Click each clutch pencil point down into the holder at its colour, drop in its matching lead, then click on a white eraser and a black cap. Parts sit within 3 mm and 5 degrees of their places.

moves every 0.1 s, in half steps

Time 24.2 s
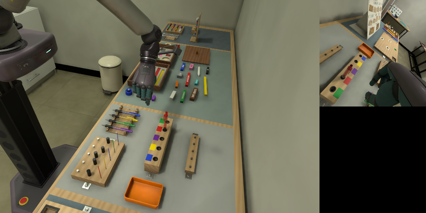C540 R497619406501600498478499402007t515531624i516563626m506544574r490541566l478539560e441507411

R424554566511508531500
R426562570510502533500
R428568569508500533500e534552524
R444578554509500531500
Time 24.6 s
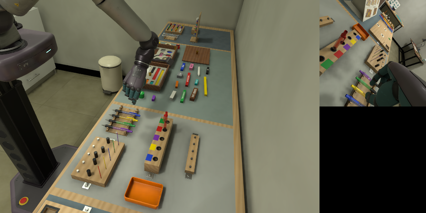C540 R484630419481598505474500403008t515531624i516563626m506544574r490541566l478539560e446514413

R462586536507500527500
R482580516506500521500
R493562505505500513500
R498534500
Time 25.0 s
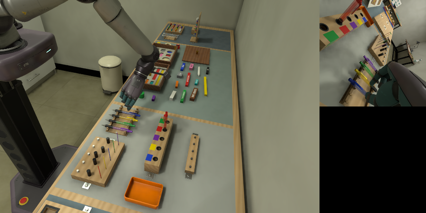C540 R479643424468594508474500403008t515531624i516563626m506544574r490541566l478539560e452527415

R496514500502500502500
hold
hold
hold
R498514498
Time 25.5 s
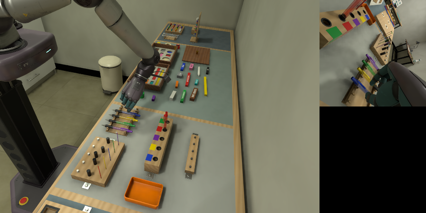C540 R478645424467594509474500403008t515531624i516563626m506544574r490541566l478539560e452528415

R498528498
R498538496
R498536496
R498524496
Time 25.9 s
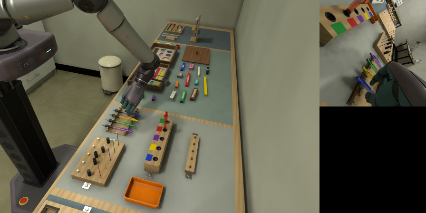C540 R479651423466594509474500403008t515531624i516563626m506544574r490541566l478539560e454533416

hold
hold
Rt500504500i500495500
hold
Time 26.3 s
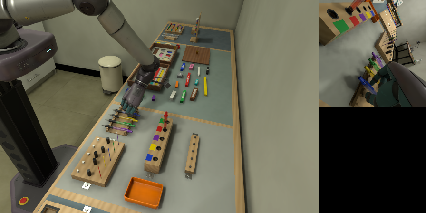C540 R479652423467594509474500403006t515531624i516562626m506544574r490541566l478539560e454534416

R498498500t500504500i500494500
Rt500504500i501494500
Rt500500499i500498499
Rt500504499i501494498m500500499r500500499l501500499
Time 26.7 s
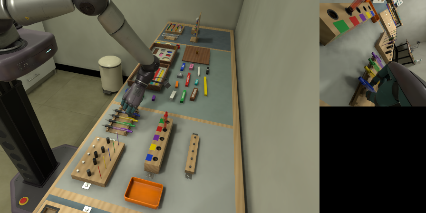C540 R479652423467594509474500403002t515534624i516558626m506544574r490541566l478539560e454534416

Rt501509497i502491496m500500497r500500497l501500497
Rt501511497i502490496
Rm500500497r500500497l501500497
Rt501511497i501490497m500500497r500500497l501500497
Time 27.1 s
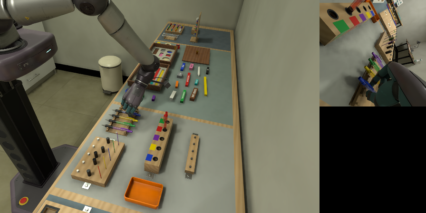C540 R479652423467594509474500403000t515535624i517557625m506544571r490540563l479539557e454534416

Rm500500497
Rm500500497r500500497l500500498
hold
Ri502489496m500500497r500501497l500501498
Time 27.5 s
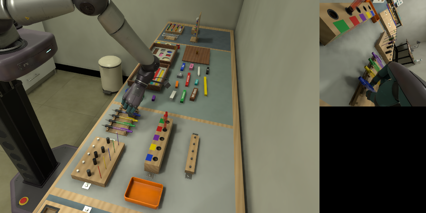C540 R479652423467594509474500403000t515535624i516557626m506544568r490540559l479539554e454534416

R498496500
R496478500498500498500m500500497r500501498
R496454498497500492500m500500497r499501498l500501499
R499428490496500483500
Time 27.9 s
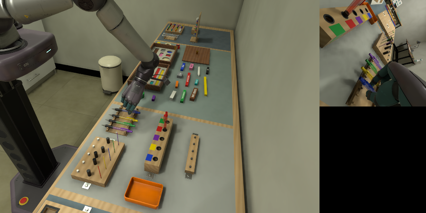C540 R479648423469595508475500403000t515535624i516556625m506544564r490542557l479540552e453531416

R503414476495500475500
R508420461492500467500m500501499r500501499l500501499e460404494
R514434447490500461500
R519448440488500458500
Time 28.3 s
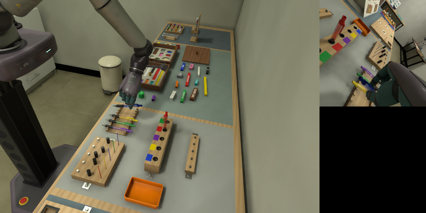C540 R482635416489599503475500403001t515535624i516556625m506545563r490542556l478542551e447515414

R519454436489500457500
R519456436489500457500
R517456435489500457500
R519458436489500457500
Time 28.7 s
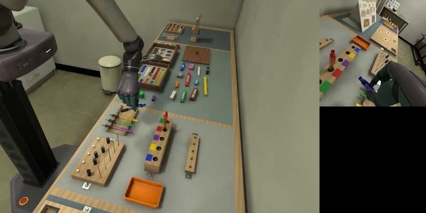C540 R486627405516599496475500403001t515535624i516556625m506545563r490542556l478542551e440504414

R519462436487500456500
R517466434487500456500
R515470433489500457500
R514476429489500457500
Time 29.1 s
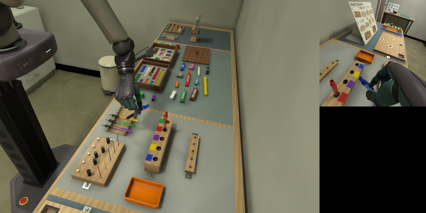C540 R491621393541591489475500403001t515535624i516556625m506545563r490542556l478542551e436498415

R514482427489500457500
R512488425489500457500
R510494425489500457500
R509498422489502455500
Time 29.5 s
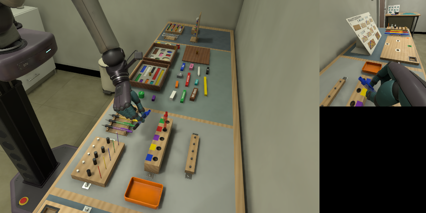C540 R494619380563576483475500403001t515535624i516556625m506545563r490542556l478542551e436499415

R509502422489502455500t502511496r500501500
R509504420489500455500
R511506423489500457500
R520510432489500457500
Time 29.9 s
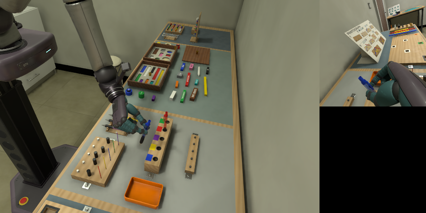C540 R497619366581555479474500403001t516535624i516556625m506545563r490543556l478542551e441507409

R532514443488500460500
R538516462492500467500
R539514476493500475500
R525508491
